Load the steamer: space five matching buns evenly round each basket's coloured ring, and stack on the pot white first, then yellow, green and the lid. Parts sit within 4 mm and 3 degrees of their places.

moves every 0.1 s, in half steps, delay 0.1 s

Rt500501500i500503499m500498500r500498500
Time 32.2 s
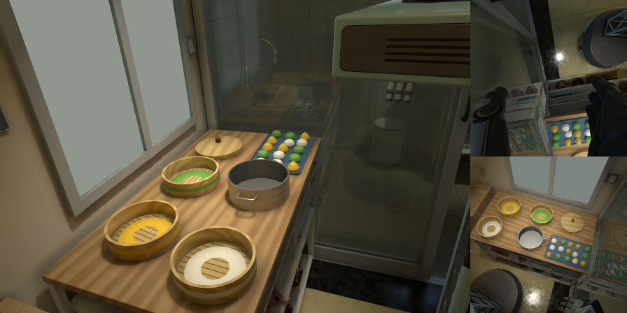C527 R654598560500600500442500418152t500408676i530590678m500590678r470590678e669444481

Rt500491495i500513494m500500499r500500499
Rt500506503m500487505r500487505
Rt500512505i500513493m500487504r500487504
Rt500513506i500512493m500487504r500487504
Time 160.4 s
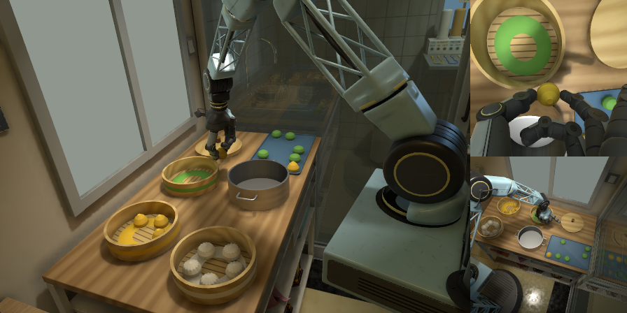C527 R472633525493599508548496587042t500466674i530627655m500532680r470475619e520489443

R424498414500482500500
R425500414500480500500
R423500413500480500500
R424500414500480500500
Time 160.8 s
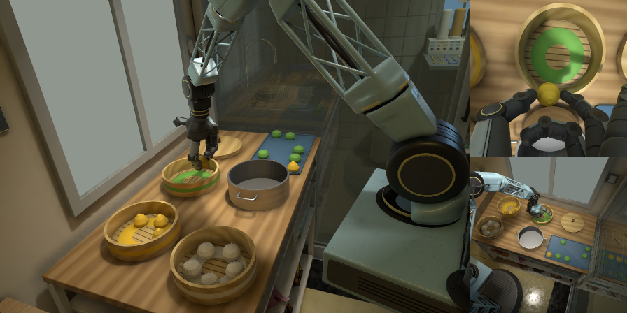C527 R457633508491599507536496593042t500466674i530627655m500532680r470475619e516488434

R425498414499480502500
R424500414499482502500e473506457
R424500414500482500500e472508455
R423500413500480500500
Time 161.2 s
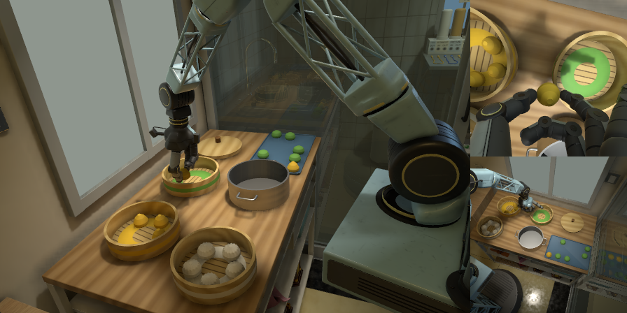C527 R442633490490599506523497597042t500466674i530627655m500532680r470475619e511488426

R423500413500480500500
R426500416499482502500
R424500411499482502500
R425500412500480500500
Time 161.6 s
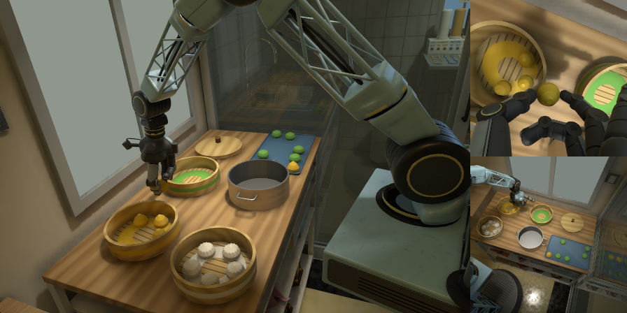C527 R426633473490599505510496599042t500466674i530627655m500532680r470475619e506490418

R425500414500480500500
R425504414500480500500
R427510417499482502500
R443522435499484502500
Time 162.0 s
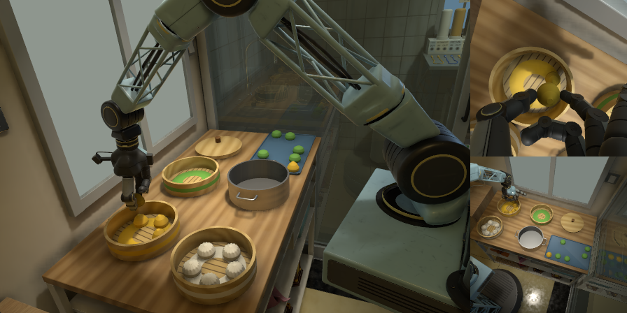C527 R411633455489599503496496600042t500466674i530627655m500532680r470475619e500494411

R462530457499488502500
R481526478
R494516493
hold
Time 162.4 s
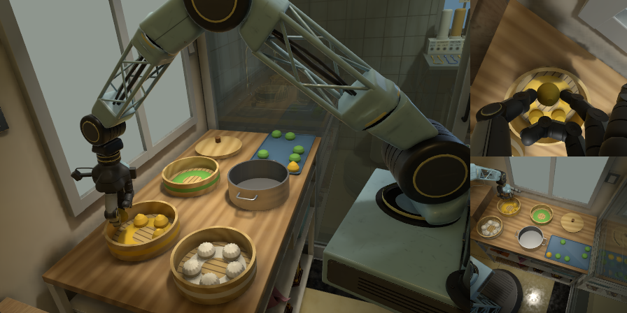C527 R402638445489599502488496599042t500466674i530627655m500532680r470475619e495499408

hold
hold
R500500500
hold
R500512500t500503502i500501499
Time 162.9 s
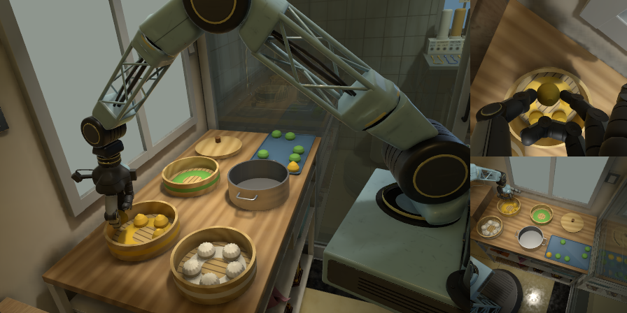C527 R402639445488599502488496599042t500466674i530627655m500532680r470475619e494500408

R499530502
R498550504501500498500t500503502
R498562504t500503502
R500556500t500505501
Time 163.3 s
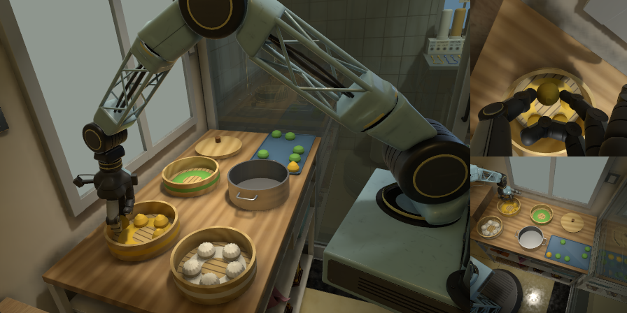C527 R402644445489599502488496599042t500465676i530628654m500531680r470475619e492503409

R502542501t500507500
R502524501
R500516500
hold
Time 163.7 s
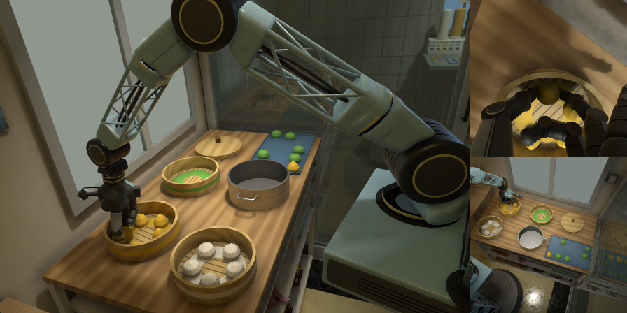C527 R402654445489599502488496599042t500466678i530628654m500531680r470475619e488508410

R500502500
Rt500498498
Rt500497498
Rt500497498
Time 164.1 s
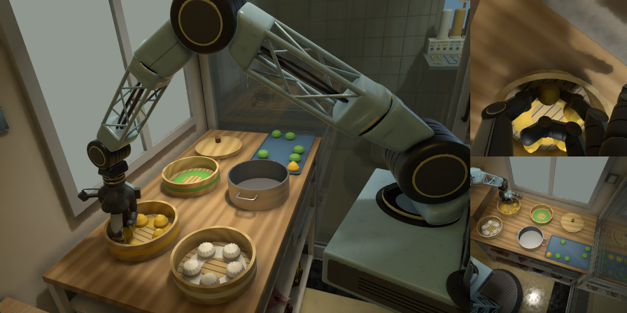C527 R402654445489599502488496599042t500466678i530628654m500531680r470475619e488508410

Rt500495499m500505501
Rt500493500m500506501
Rt500491501
Rt500497500m500503499
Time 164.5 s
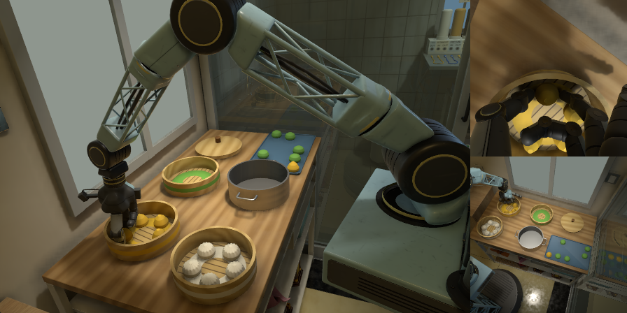C527 R402655445489599502488496599049t500460676i530628654m500532680r470475619e488508410

Rt500502500m500503499
Rt500506500m500503499
Rt500505500m500503500
Rm500502499
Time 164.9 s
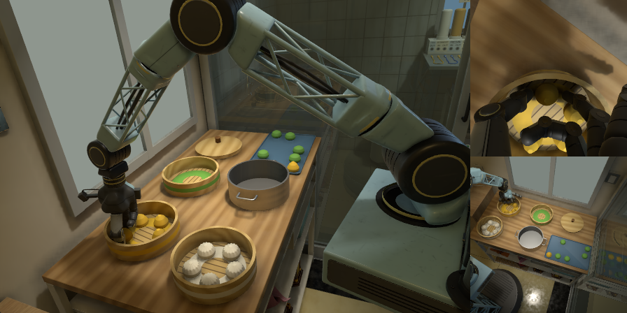C527 R402655445489599502488496599054t500459676i530628654m500537679r470475619e488508410

Rt500502499
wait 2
R501500503
hold
R500498504
hold
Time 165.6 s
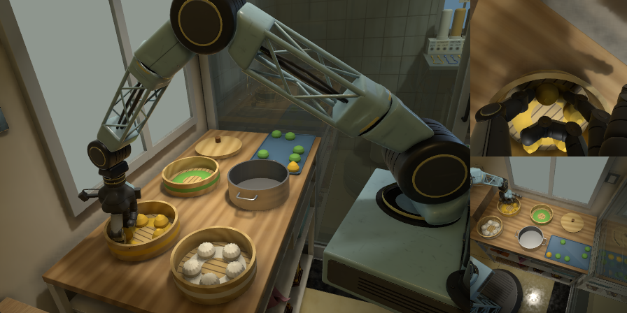C527 R402655446489599502488496599053t500462676i530628654m500538678r470475619e488508410

hold
hold
R499500497
R501500494
hold
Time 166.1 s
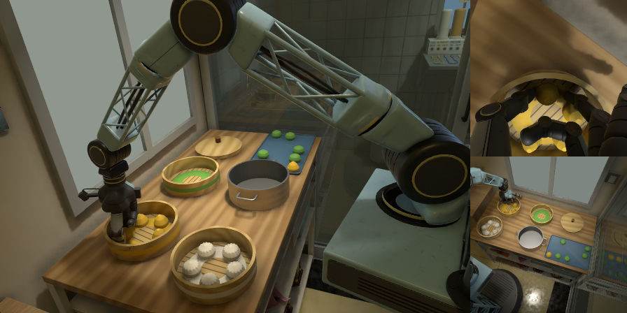C527 R402654446489599502488496599053t500462676i530628654m500538678r470475619e488508410

hold
hold
R500476500
R502450501
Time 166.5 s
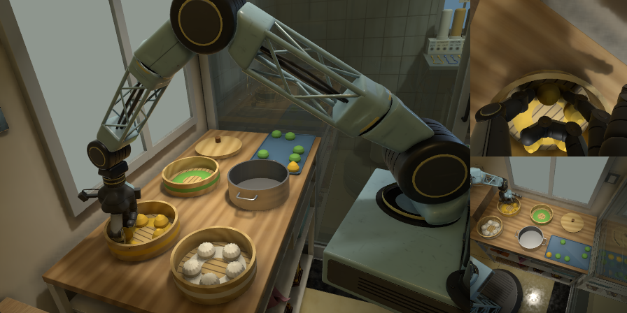C527 R402654445489599502488496599053t500462676i530628654m500538678r470475619e488508410

R509418504500498500500
R521406512
R546410529500496500500
R574430546500496500500
